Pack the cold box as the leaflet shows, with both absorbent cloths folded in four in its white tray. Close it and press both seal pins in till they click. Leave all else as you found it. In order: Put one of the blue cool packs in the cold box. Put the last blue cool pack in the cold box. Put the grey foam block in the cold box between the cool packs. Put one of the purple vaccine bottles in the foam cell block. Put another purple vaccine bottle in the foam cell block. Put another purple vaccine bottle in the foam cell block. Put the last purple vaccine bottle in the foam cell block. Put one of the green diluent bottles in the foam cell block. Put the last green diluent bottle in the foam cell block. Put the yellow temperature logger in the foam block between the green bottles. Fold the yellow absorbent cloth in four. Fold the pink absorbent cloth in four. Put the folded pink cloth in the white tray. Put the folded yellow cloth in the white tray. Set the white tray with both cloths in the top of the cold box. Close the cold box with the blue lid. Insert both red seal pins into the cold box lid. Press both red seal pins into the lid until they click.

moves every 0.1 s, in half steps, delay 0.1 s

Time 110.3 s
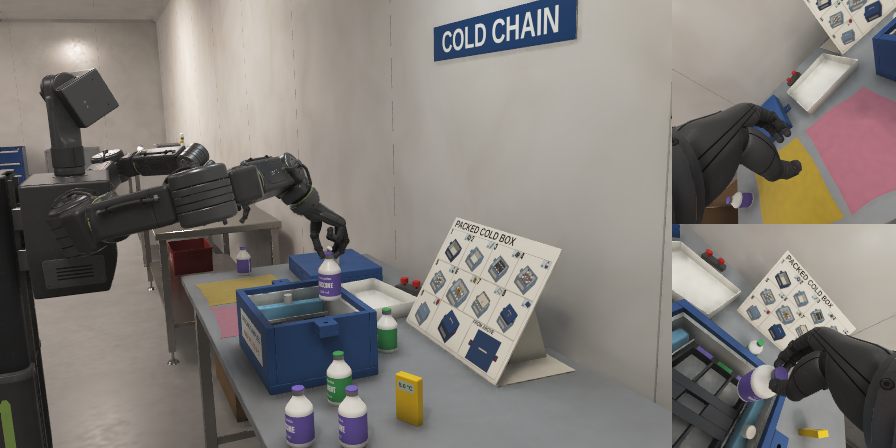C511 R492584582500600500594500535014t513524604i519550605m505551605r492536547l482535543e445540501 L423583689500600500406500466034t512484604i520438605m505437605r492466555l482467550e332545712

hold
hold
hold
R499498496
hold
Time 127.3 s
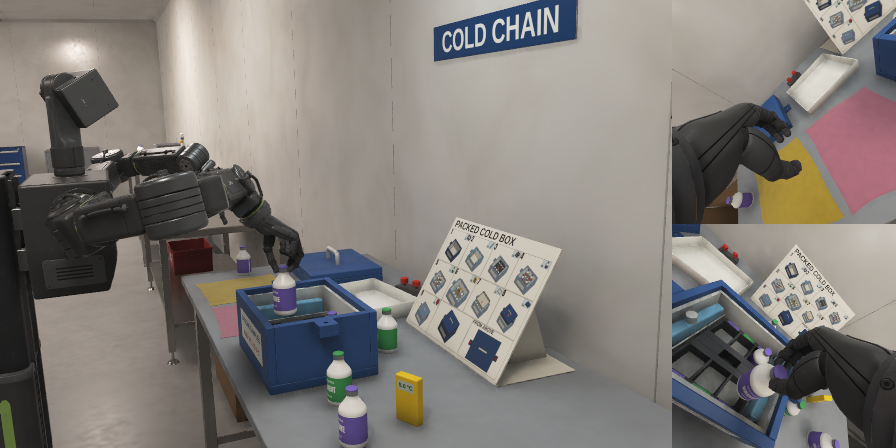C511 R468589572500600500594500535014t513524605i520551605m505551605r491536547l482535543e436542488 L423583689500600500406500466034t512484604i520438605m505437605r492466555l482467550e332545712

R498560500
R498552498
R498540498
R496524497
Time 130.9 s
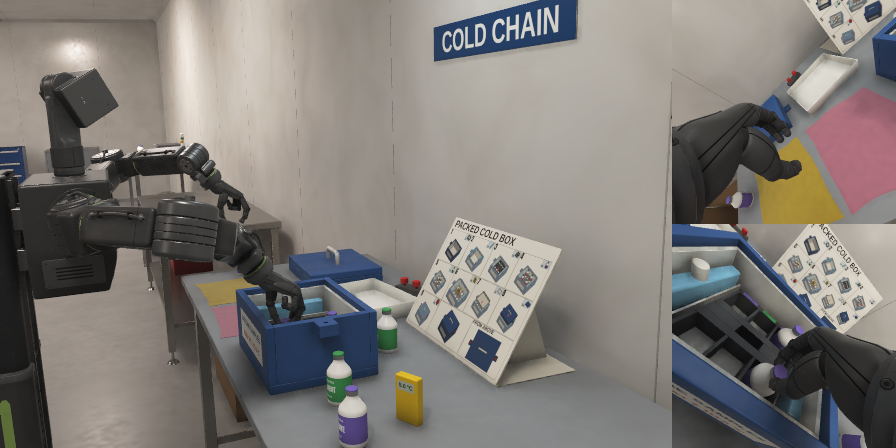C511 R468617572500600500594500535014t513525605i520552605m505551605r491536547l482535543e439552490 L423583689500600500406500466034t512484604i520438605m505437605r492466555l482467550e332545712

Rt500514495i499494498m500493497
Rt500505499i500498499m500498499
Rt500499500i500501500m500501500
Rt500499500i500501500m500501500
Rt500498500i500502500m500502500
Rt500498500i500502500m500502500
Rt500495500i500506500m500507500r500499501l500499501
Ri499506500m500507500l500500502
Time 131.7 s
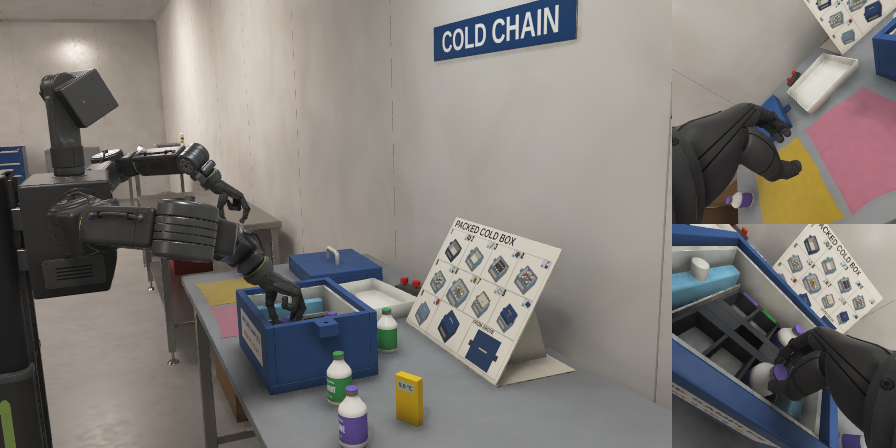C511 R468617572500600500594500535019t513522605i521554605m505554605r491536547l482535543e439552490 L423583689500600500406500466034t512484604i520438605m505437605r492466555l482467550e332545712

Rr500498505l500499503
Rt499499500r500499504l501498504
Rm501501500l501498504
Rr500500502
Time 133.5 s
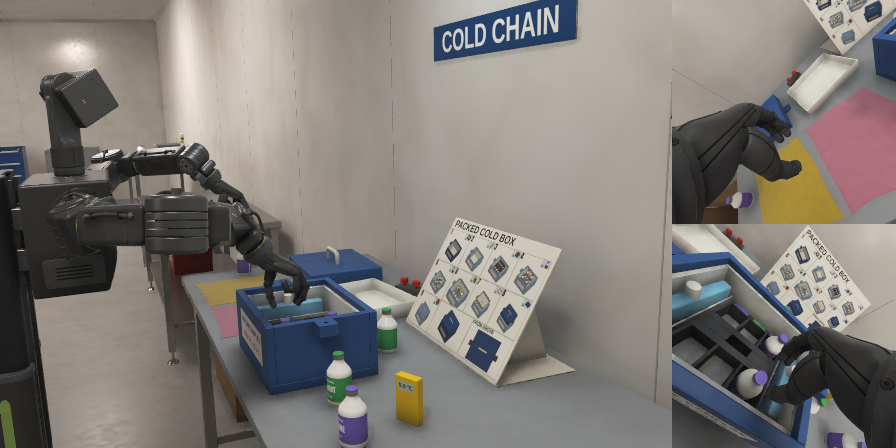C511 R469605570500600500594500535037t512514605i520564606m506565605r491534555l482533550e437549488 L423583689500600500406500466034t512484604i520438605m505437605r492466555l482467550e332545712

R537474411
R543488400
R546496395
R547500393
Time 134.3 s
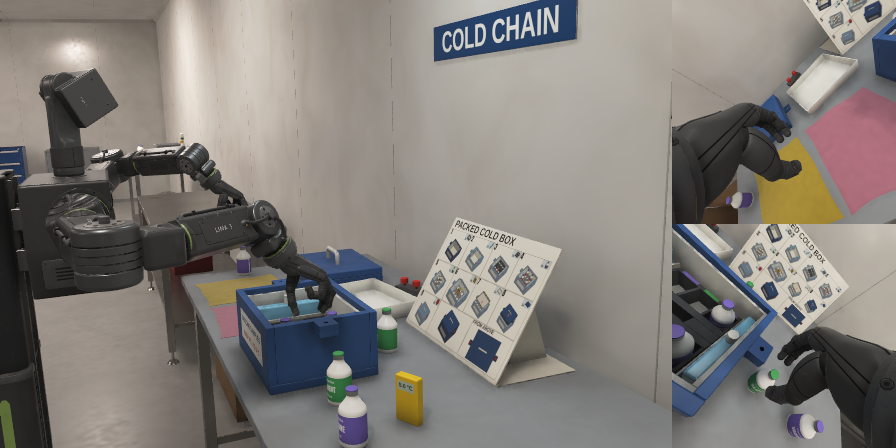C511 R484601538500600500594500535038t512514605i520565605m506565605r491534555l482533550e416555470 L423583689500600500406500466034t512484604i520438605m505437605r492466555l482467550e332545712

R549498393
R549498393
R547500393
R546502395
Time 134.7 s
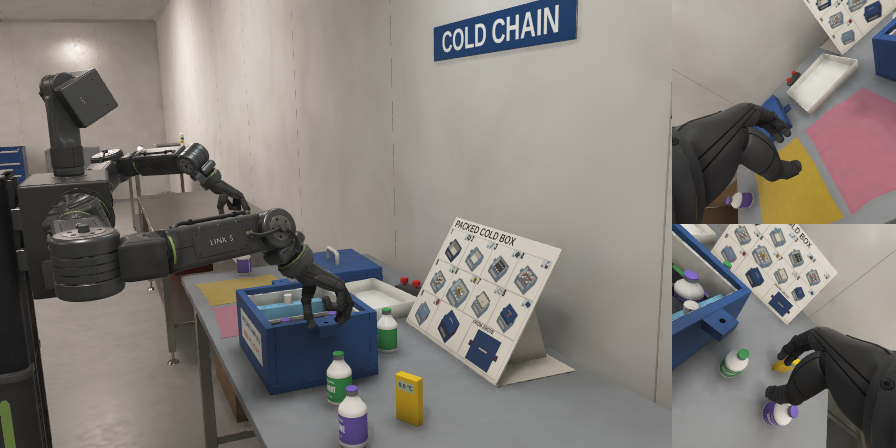C511 R492601520499600500594500535038t512514605i520565605m506565605r491534555l482533550e410558467 L423583689500600500406500466034t512484604i520438605m505437605r492466555l482467550e332545712

R544504398
R539516410
R532530427
R522544449
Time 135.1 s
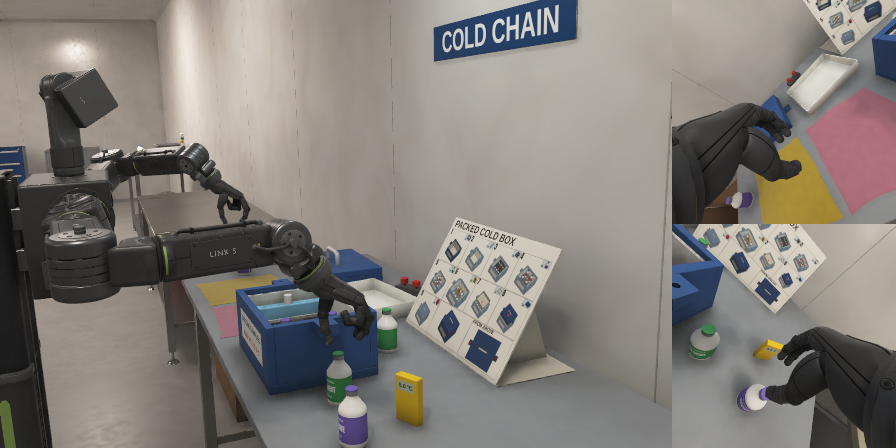C511 R500603502499600501594500535038t512514605i520565605m506565605r491534555l482533550e409558467 L423583689500600500406500466034t512484604i520438605m505437605r492466555l482467550e332545712

R512552470
R503550484
R499542496
R498528500
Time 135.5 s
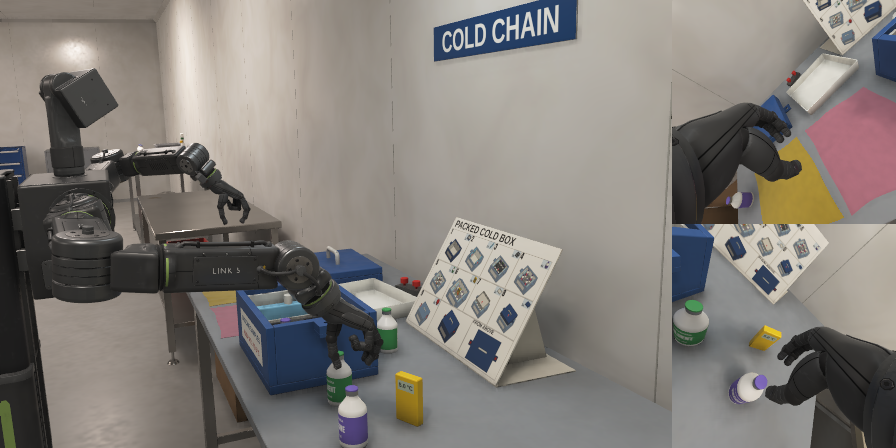C511 R502611498500600500594500535038t512514605i520565605m506565605r491534555l482533550e410558467 L424583689500600500406500466034t512484604i520438605m505437605r492466555l482467550e332545712

R498516500
hold
hold
hold
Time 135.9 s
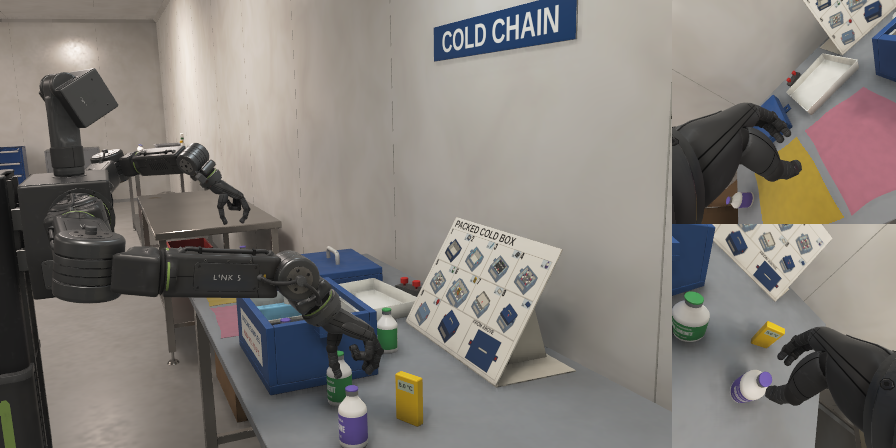C511 R502614498500600500594500535038t512514605i520565605m506565605r491534555l482533550e410558468 L424583689500600500406500466034t512484604i520438605m505437605r492466555l482467550e332545712

hold
hold
R498496502
R497496504
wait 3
R498502500
R498508500500498500500
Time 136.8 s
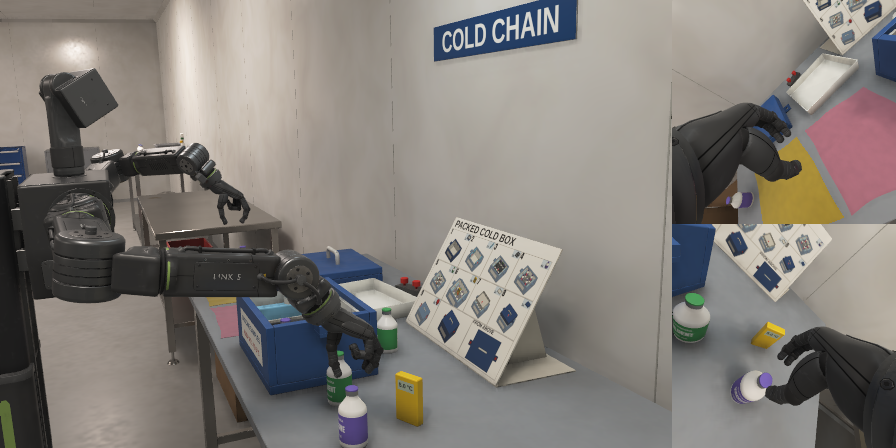C511 R502614499500600500594500535038t512514605i520565605m506565605r491534555l482533550e410558468 L424583689500600500406500466034t512484604i520438605m505437605r492466555l482467550e332545712

R498516502
R498522502
R498526502
R496528501
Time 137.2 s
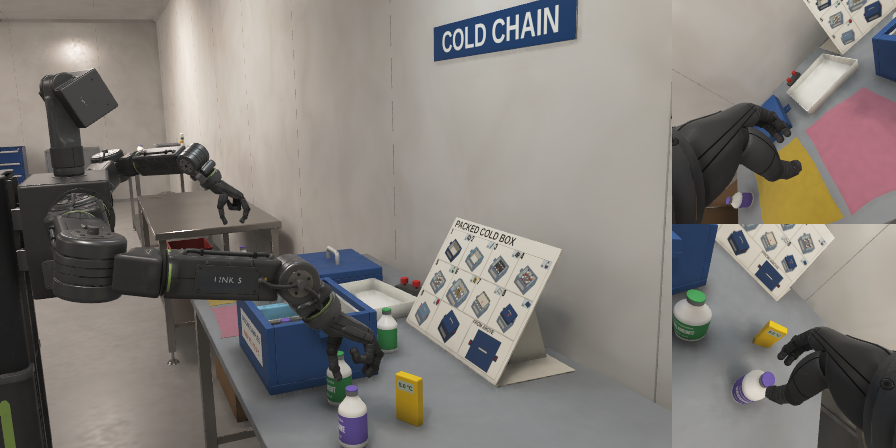C511 R502617499500600500593500535038t512514605i520565605m506565605r491534555l482533550e411558468 L424583689500600500406500466034t512484604i520438605m505437605r492466555l482467550e332545712

R496526501
R496522499
R498518500
R498514500
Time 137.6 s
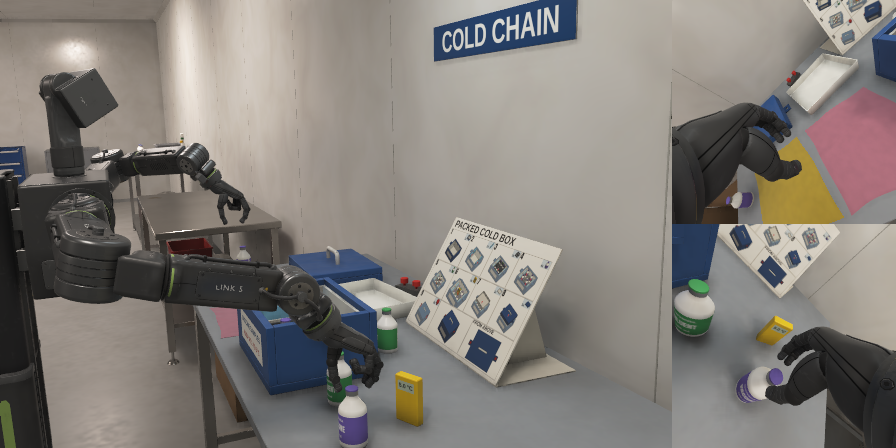C511 R502621499500600500593500536038t512514605i520565605m506565605r491534555l482533550e411559468 L424583689500600500406500466034t512484604i520438605m505437605r492466555l482467550e332545712

hold
hold
hold
hold
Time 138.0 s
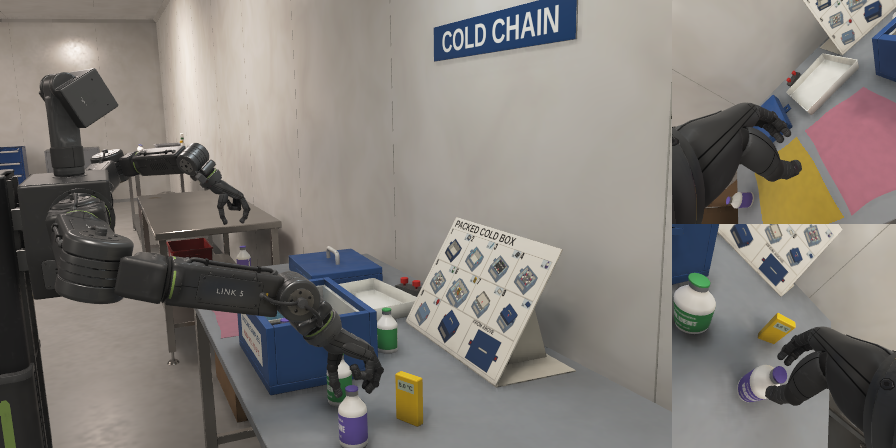C511 R502623499500600500593500535038t512514605i520565605m506565605r491534555l482533550e412559468 L424583689500600500406500466034t512484604i520438605m505437605r492466555l482467550e332545712

Rt500507500i500495500m500495500
hold
Rm500495500
Rt500505500i500495500m500495500
Rt500505500m500495500
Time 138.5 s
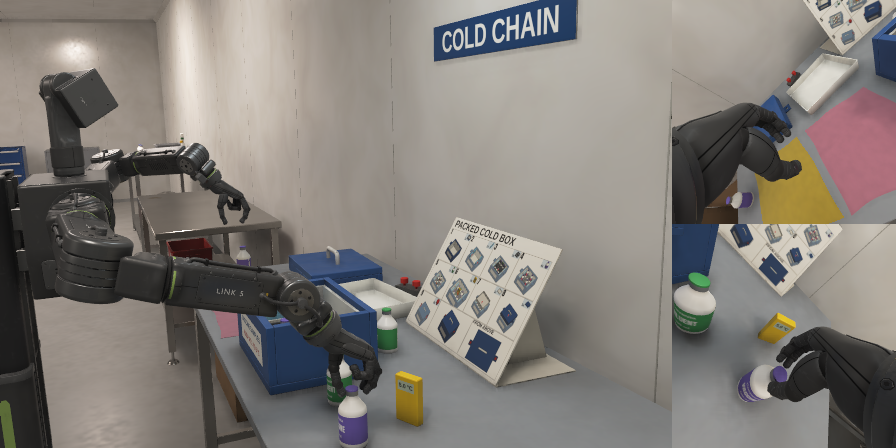C511 R502623499500600500593500535027t512520605i520560605m506560605r491534555l482533550e412559468 L424583689500600500406500466034t512484604i520438605m505437605r492466555l482467550e332545712

Rt500505500i500495500m500495500
Rt500505500i500495500m500495500
Rt500501500i500495500m500494500
Ri500495500m500499499
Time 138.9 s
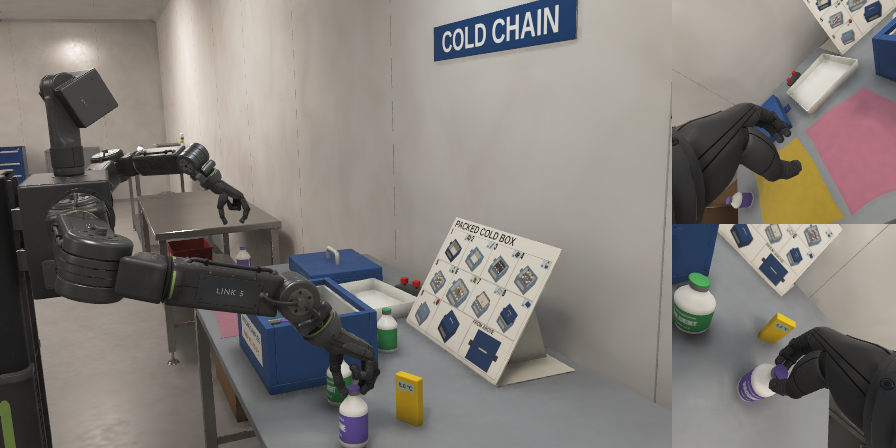C511 R502623499500600500593500535018t512524605i520554605m506555606r491534555l482533550e412559468 L423583689500600500406500466034t512484604i520438605m505437605r492466555l482467550e332545712

Ri500495500
Rt500504499i500498500m500499499
Rt501511497i499497499m499494499l501500499
Rt502516495i499495498m499492498r500500497l501500498
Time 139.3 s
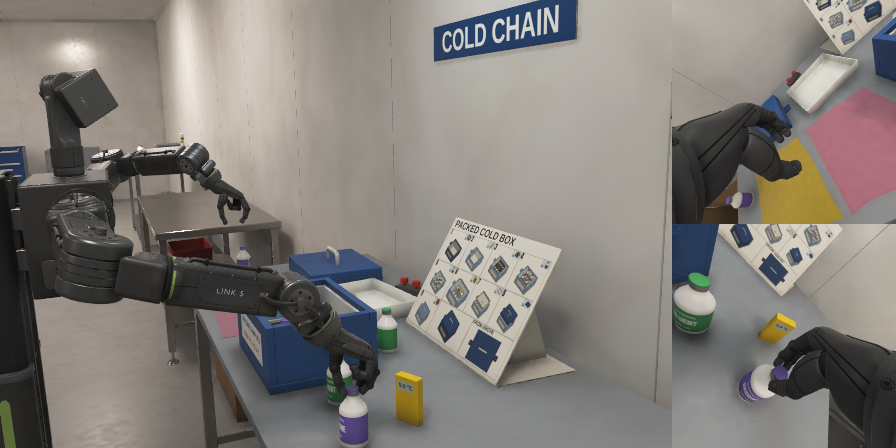C511 R502623499500600500593500535017t512523605i520552606m506554605r491534555l482533550e412559468 L424583689500600500406500466034t512484604i520438605m505437605r492466555l482467550e332545712

Rt502516495
Rt501515496i499494498m500492497l501500498
Rr500500498l501500498
Rr500500498
Rr500500498l500500498
Ri499493498r500500498l500500498
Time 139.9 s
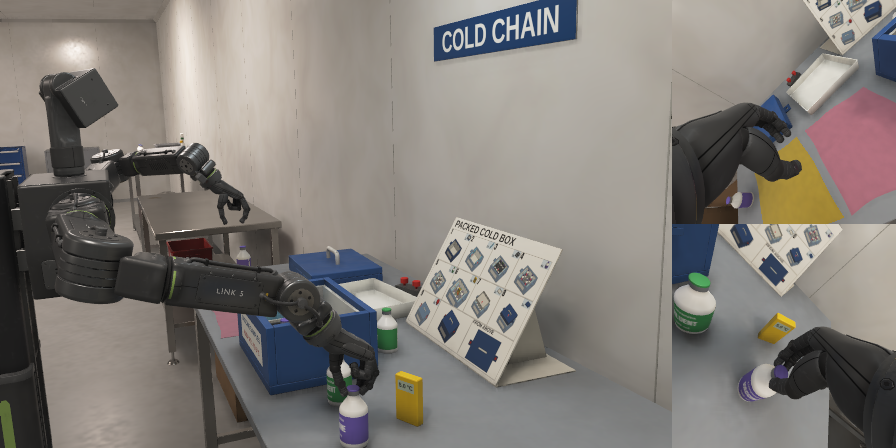C511 R502623499500600500593500535015t513525605i520551605m505553605r492534551l483533547e412559468 L424583689500600500406500466034t512484604i520438605m505437605r492466555l482467550e332545712

Rt501516495m500491496r500500498
Ri499493497r500501498l500500498
R498494500r500501498l500501498
R498486500
R498470502
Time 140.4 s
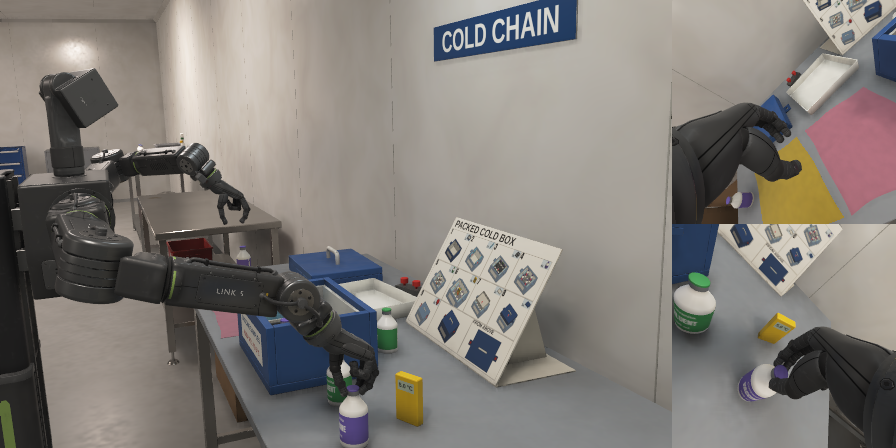C511 R502623499500600500593500535014t513524605i520551605m506553605r492534549l482533544e412559468 L424583689500600500406500466034t512484604i520438605m505437605r492466555l482467550e332545712

R498454502
R498434502r500501499l500501500
R498416500t501517494m499491496
R498404500t501519494i498493498m499490496
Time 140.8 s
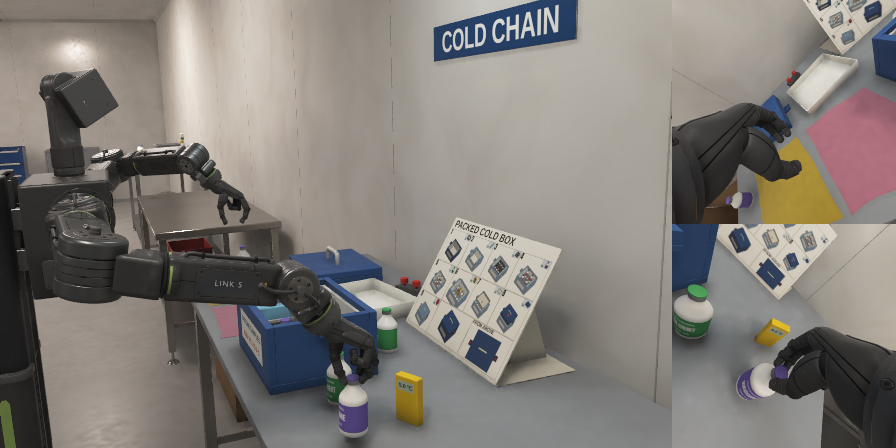C511 R502616499500600500594500535014t513524605i520551605m506553605r492535548l482534543e410558468 L424583689500600500406500466034t512484604i520438605m505437605r492466555l482467550e332545712

R498398500r500501499l500501499
R498396502
R497398504i499492497m499489495
R495404515
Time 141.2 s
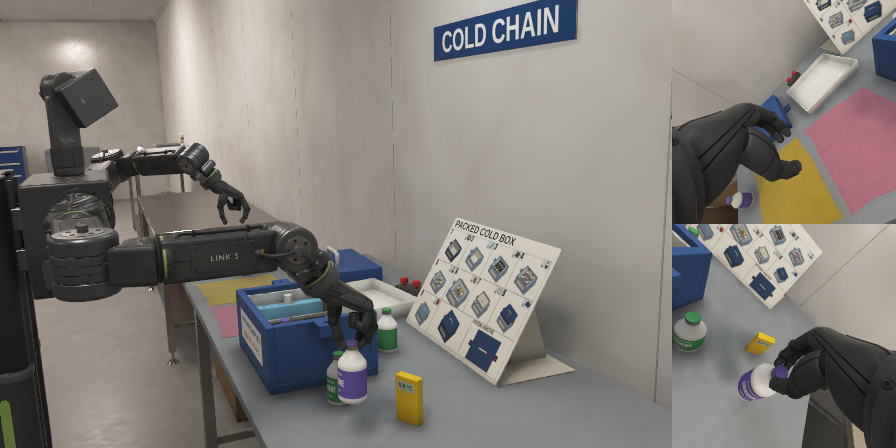C511 R502600499500600500594500535014t513525605i520551605m506553605r492536547l482535543e409557467 L424583689500600500406500466034t512484604i520438605m505437605r492466555l482467550e332545712

R493416527
R489432547
R486450563
R484468576
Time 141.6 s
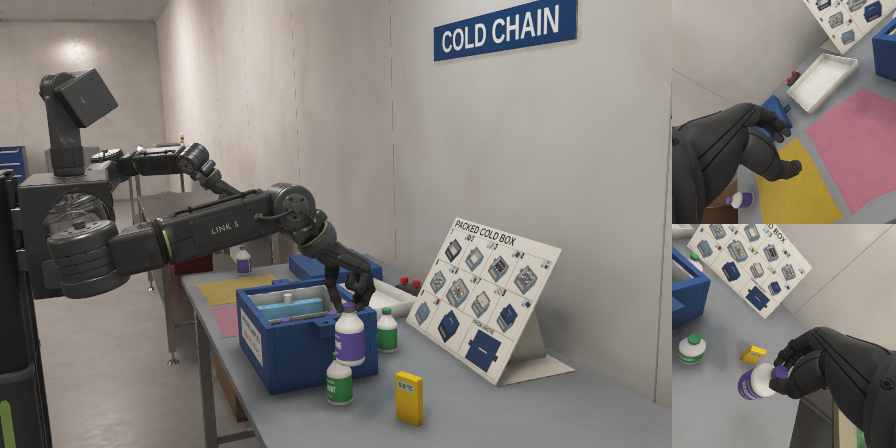C511 R501586503500600500594500535014t513525605i520551605m505553605r492536547l482535542e411556468 L424583689500600500406500466034t512484604i520438605m505437605r492466555l482467550e332545712

R484484585
R483492590
R483498592
R481498592
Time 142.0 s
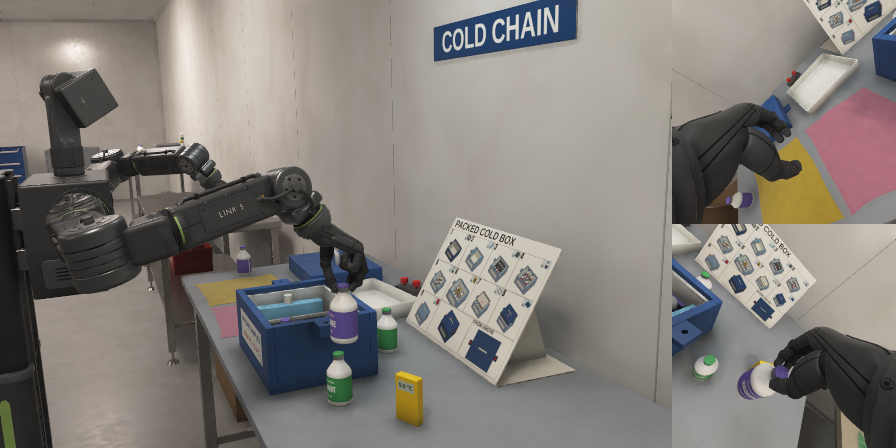C511 R499582516500600500594500535014t513525605i520551605m505553605r492536547l482535542e414554470 L424583689500600500406500466034t512484604i520438605m505437605r492466555l482467550e332545712

R481498592e530484522
R481498592
R483498590
R483498590
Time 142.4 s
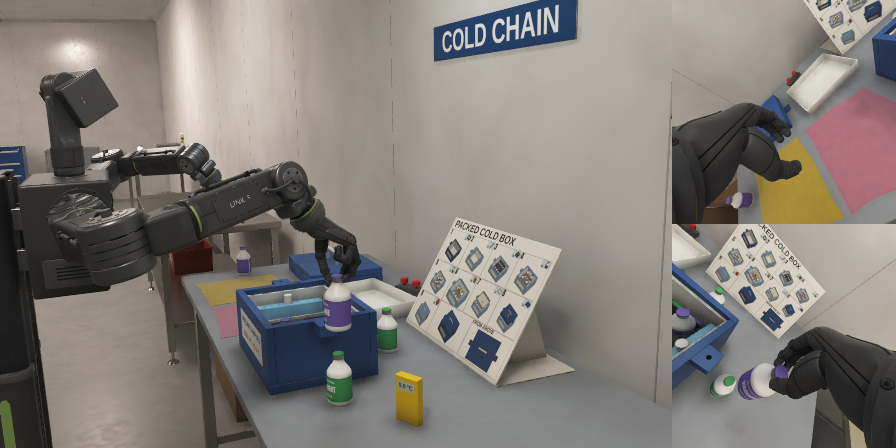C511 R496582531500600500594500535014t513525605i520551605m505553605r492536547l482535542e420552473 L424583689500600500406500466034t512484604i520438605m505437605r492466555l482467550e332545712

R483498590
R481498592
R481498592
R481498592
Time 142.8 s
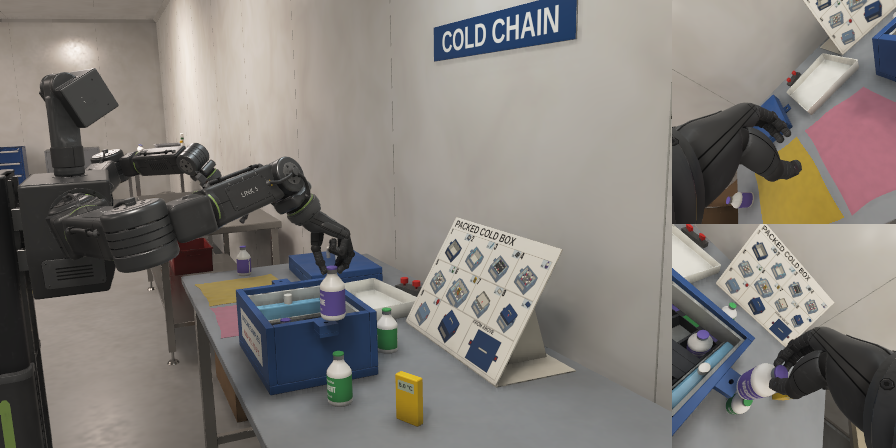C511 R494582547500600500594500535014t513525605i520551605m505553605r492536547l482535542e427550478 L424583689500600500406500466034t512484604i520438605m505437605r492466555l482467550e332545712

R483498590e548476550
R483498590e547474554
R483496590
R481498592
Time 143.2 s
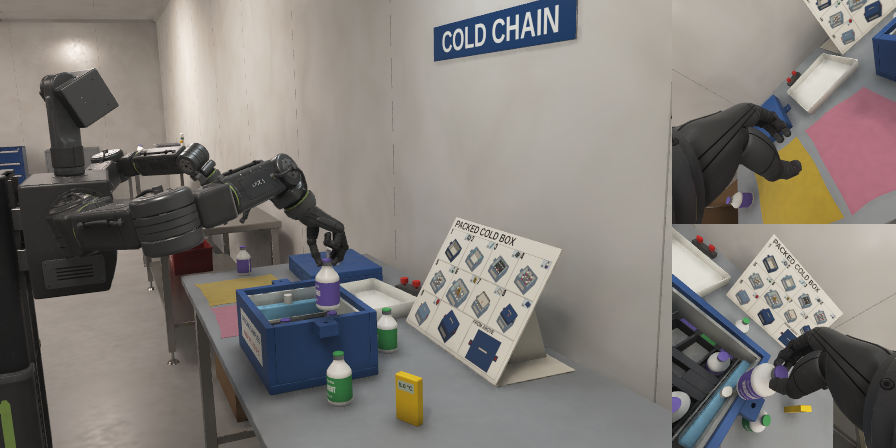C511 R491582562500600500594500535014t513525605i520551605m505553605r492536547l482535542e435546486 L424583689500600500406500466034t512484604i520438605m505437605r492466555l482467550e332545712

R481496592
R481498592e542468571
R483498590e537462574
R483498590e532458577
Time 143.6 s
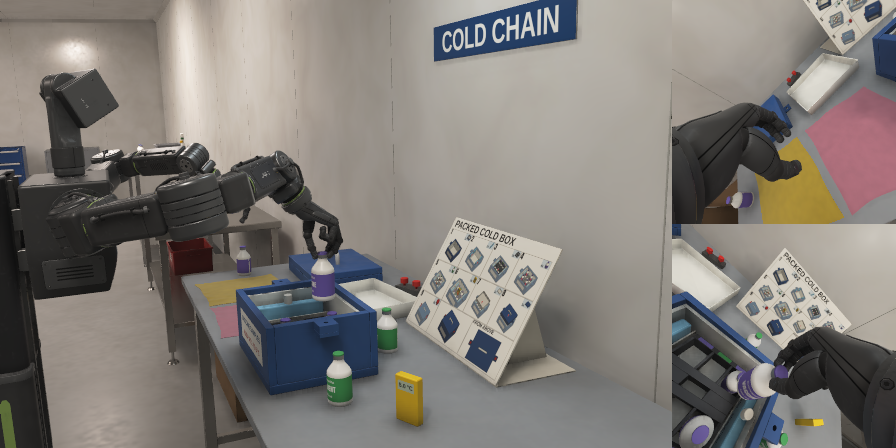C511 R488582578500600500594500535014t513525605i520551605m505553605r492536547l482535542e442543497 L424583689500600500406500466034t512484604i520438605m505437605r492466555l482467550e332545712

R481498590e528458579
R481496590e525462582
R481498588e523472582
R484506583e522484579
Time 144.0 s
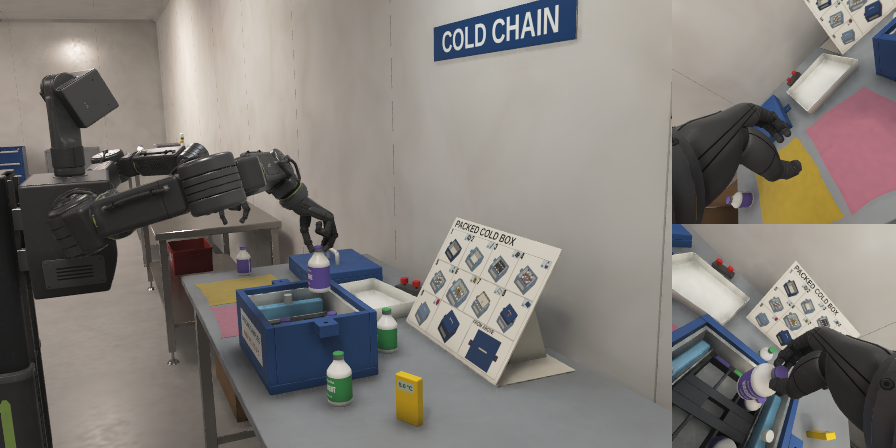C511 R486582593500600500594500535014t513525605i520551605m505553605r492536547l482535542e447535510 L423583689500600500406500466034t512484604i520438605m505437605r492466555l482467550e332545712

R486518575t500519494i498493498m499488495e517486574
R487532557e511488561
R491542539e510498545
R494552519e509510528
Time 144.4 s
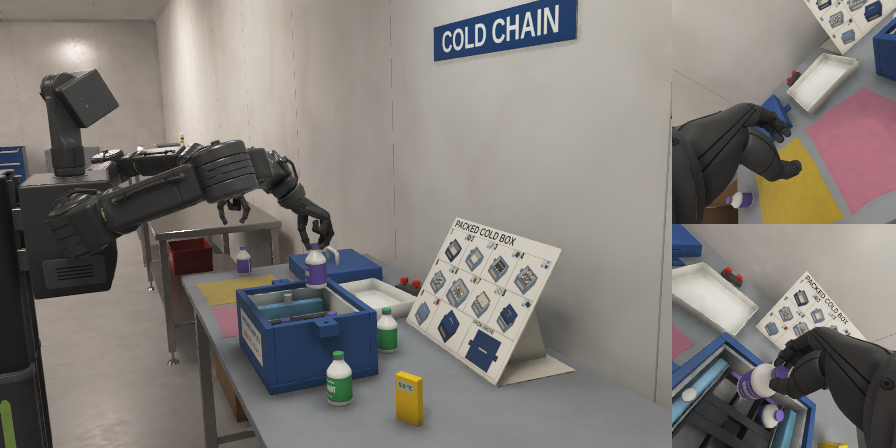C511 R484585606500600500594500535014t512525605i520551605m505552605r492536547l482535542e450532522 L423583689500600500406500466034t512484604i520438605m505437605r492466555l482467550e332545712

R497558506
R498562500
R498560498
R498550498
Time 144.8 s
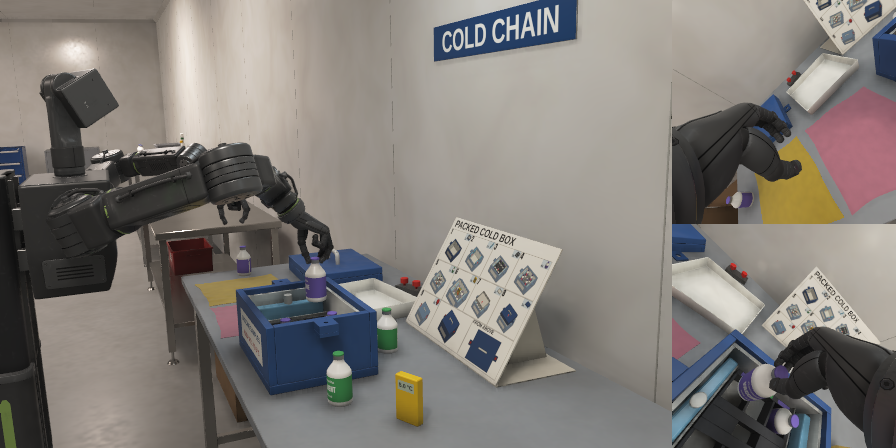C511 R483594609500600500594500535014t512525605i519551605m504552605r492536547l482535542e452535526 L423583689500600500406500466034t512484604i520438605m505437605r492466555l482467550e332545712

R496540497
hold
R496510497
hold
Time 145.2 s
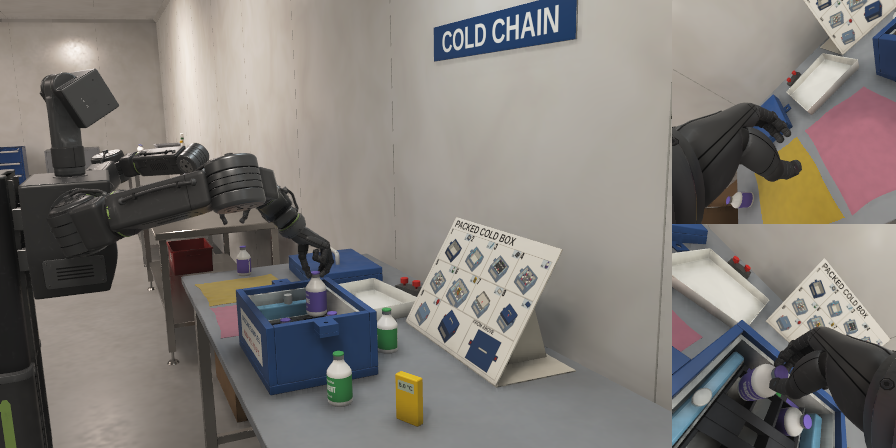C511 R483602609500600500593500535014t512525605i519551605m504552605r492536547l482535542e453539527 L423583689500600500406500466034t512484604i520438605m505437605r492466555l482467550e332545712

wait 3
R501498496
R501498494
Rt499519494m500488494
hold
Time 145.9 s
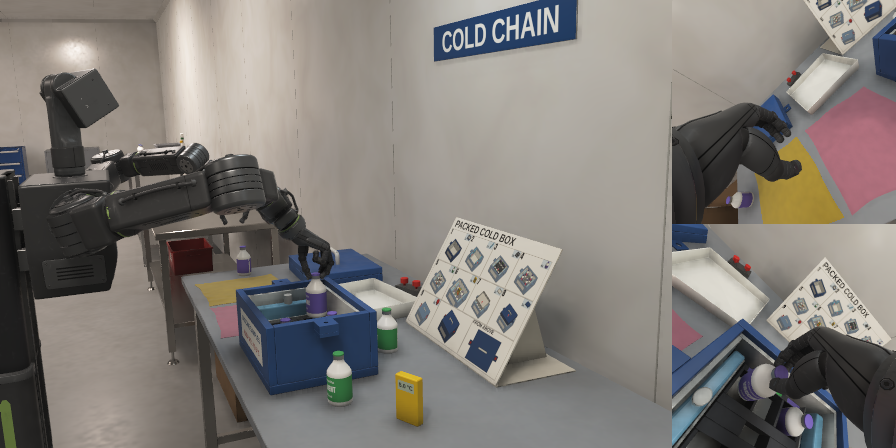C511 R483603609500600500593500535014t512525605i519551605m504552605r492536547l482535542e453539526 L423583689500600500406500466034t512484604i520438605m505437605r492466555l482467550e332545712

hold
hold
R498500498
R496502497
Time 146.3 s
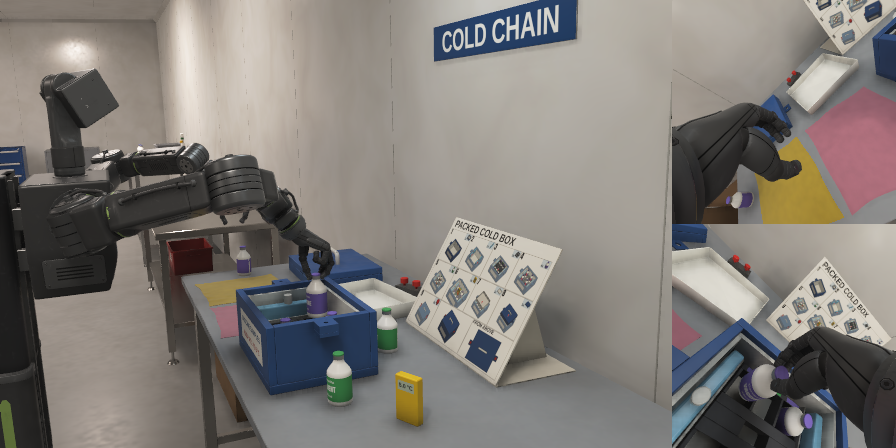C511 R483603608500600500593500535014t510524605i519550605m504552605r492536547l482535542e453539526 L423583689500600500406500466034t512484604i520438605m505437605r492466555l482467550e332545712

R496508497t502519494i499494498
R496512497
R498516498
R498518498
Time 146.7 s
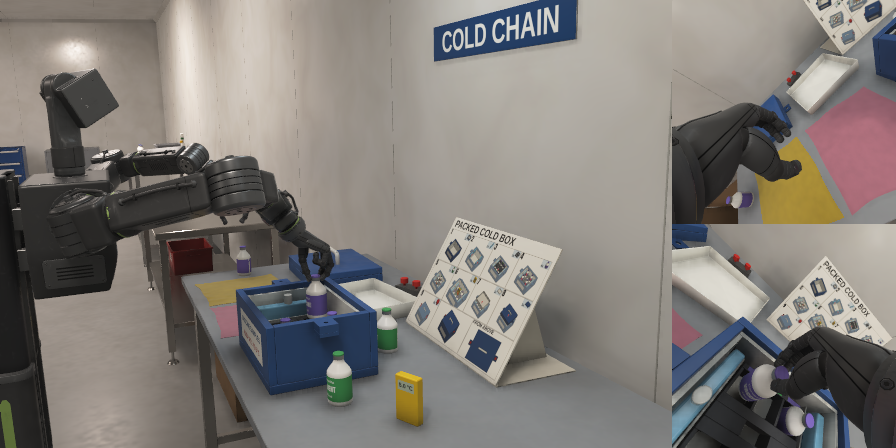C511 R483604608500600500593500535014t510524605i519550605m504552605r492536547l482535542e453540526 L423583689500600500406500466034t512484604i520438605m505437605r492466555l482467550e332545712

R498522498
R498526498e503510507
R498532498e504512511
R498534498
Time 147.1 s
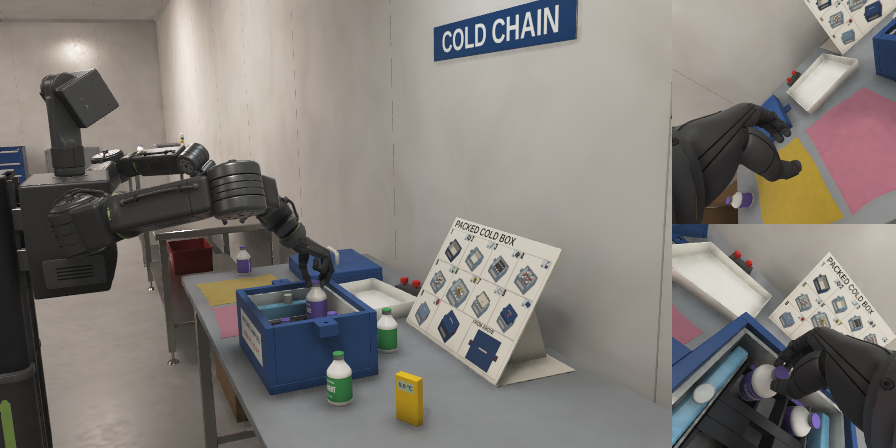C511 R483608608500600500594500535014t510524605i519550605m504552605r492536547l482535542e454542527 L423583689500600500406500466034t512484604i520438605m505437605r492466555l482467550e332545712

R498534498t503519494
R496532497
R498528498
R496524497
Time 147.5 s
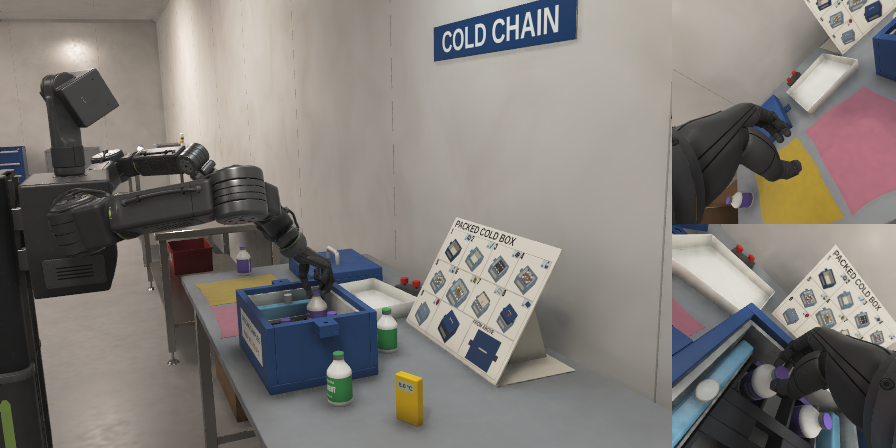C511 R483613608500600500594500535014t511524605i519550605m504552605r492536547l482535542e454544528 L423583689500600500406500466034t512484604i520438605m505437605r492466555l482467550e332545712

R498516498
R498510498
hold
hold
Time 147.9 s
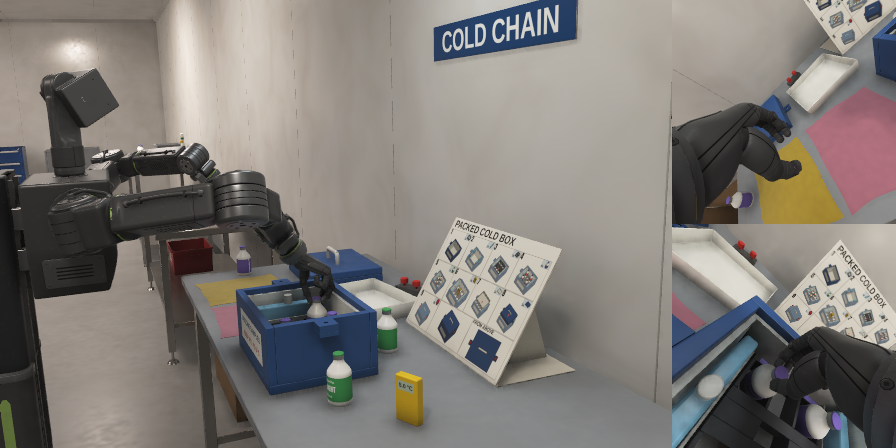C511 R483617608500600500593500535014t511524605i519550605m504552605r492536547l482535542e455546528 L423583689500600500406500466034t512484604i520438605m505437605r492466555l482467550e332545712

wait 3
R498500498
hold
hold
R498502498t501510497i500497499m500494497
Rt500499500i500499500m500499500
Ri500501500m500501500
Rt500499500i500502500m500502500
Rt500499500i500503500m500502500
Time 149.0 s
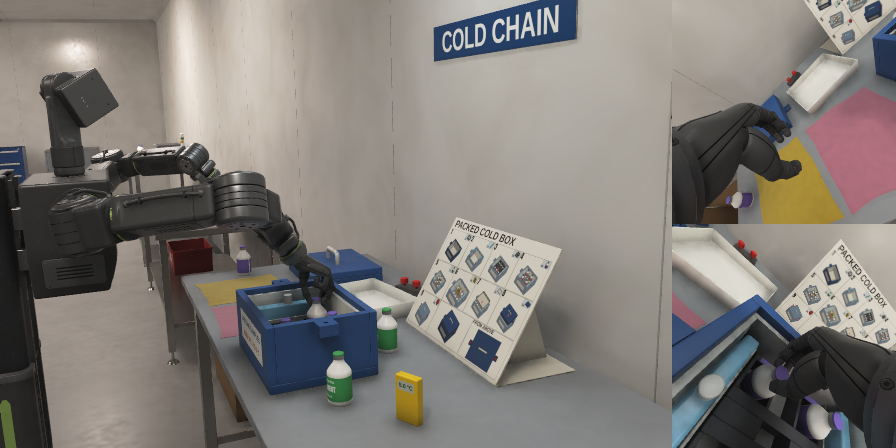C511 R483617608500600500593500535017t511522605i520551605m504553605r492536547l482535542e455547528 L423583689500600500406500466034t512484604i520438605m505437605r492466555l482467550e332545712

Rt500498500i500503500m500503500
Rt501494499i500508500m500507500r500499503l500499503
Rt501495499m501506500l500499502
Rt501497499r500498506l501498505
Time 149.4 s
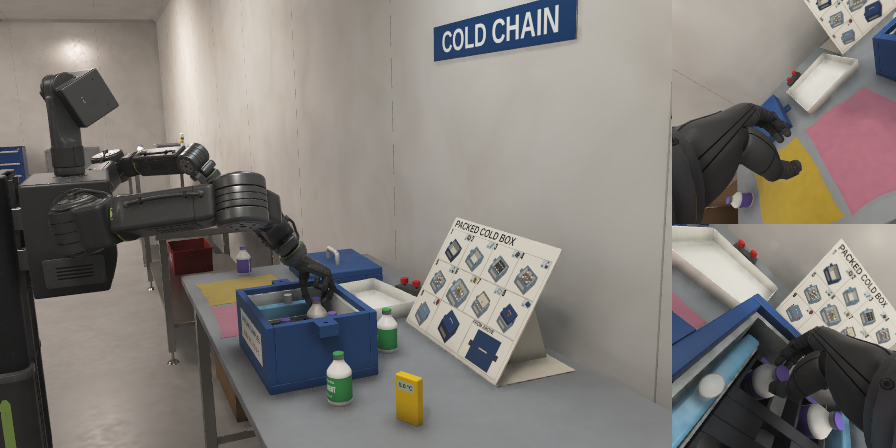C511 R483618608500600500593500535026t512519605i520557605m504558605r492535548l481535544e455547528 L423583689500600500406500466034t512484604i520438605m505437605r492466555l482467550e332545712

R498498498t501500500r500499503l500499502
Rl501499504
Rr500500502l500499503
Rm501503501
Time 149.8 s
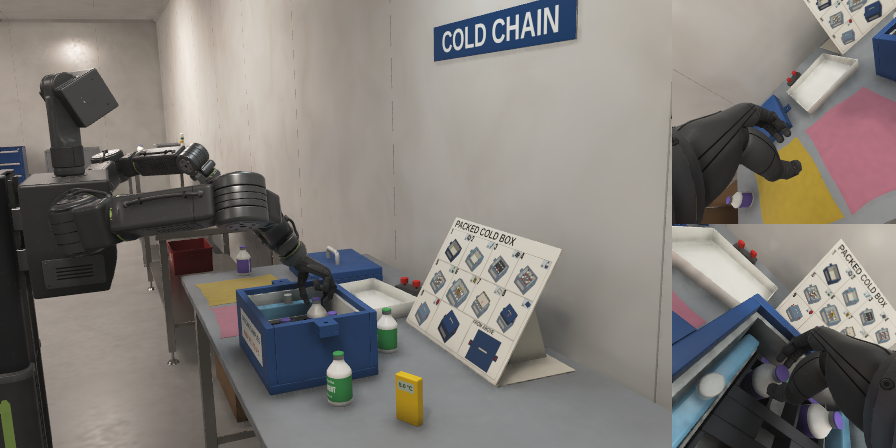C511 R483618608500600500594500535030t512517604i520560605m505559605r492534552l482533547e455547528 L423583689500600500406500466034t512484604i520438605m505437605r492466555l482467550e332545712

hold
Rr500500502l500500501
hold
R500498498
R500492498
R500484498m500503500
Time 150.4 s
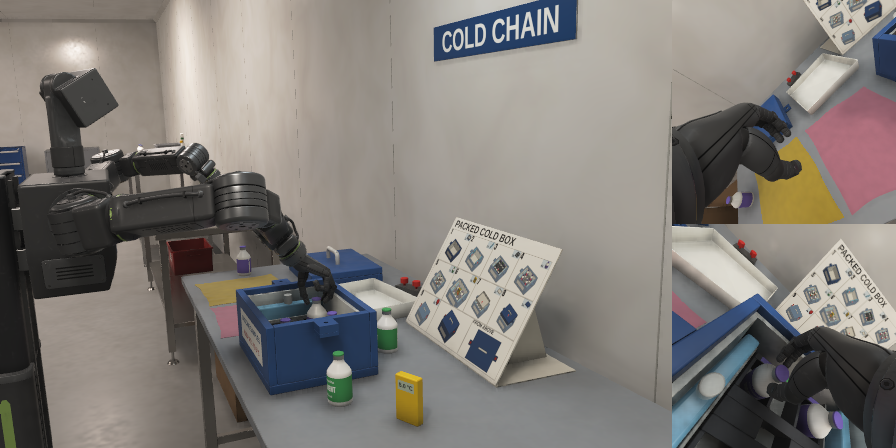C511 R483617608500600500594500535030t513518604i520560605m506560605r492534555l482533550e455547528 L423583689500600500406500466034t512484604i520438605m505437605r492466555l482467550e332545712

R498468498
R498454498t500497500i500503500m499505500
R497440493t500496500i500504500e492464488
R501430484m500502500
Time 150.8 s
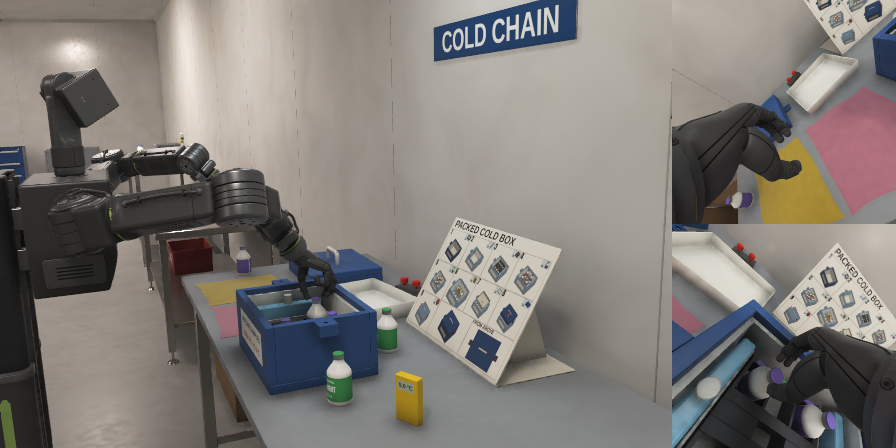C511 R483612608500600500593500535033t513517604i520562605m505564605r492534555l482533550e454543527 L423583689500600500406500466034t512484604i520438605m505437605r492466555l482467550e332545712

R505434460
R510446435m500499500
R515466409
R518482393e469500405
